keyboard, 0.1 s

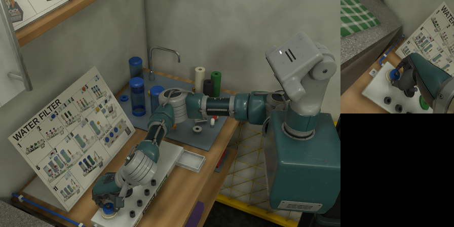R -199 898 653, -3 100 1, -95 -3 30, 18, tips 15 24 124, 15 69 125, 7 45 63, -10 43 56, -22 41 51. Base. Camera 962, -1 64 77, 100 2 0

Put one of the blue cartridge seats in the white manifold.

> f2 x15
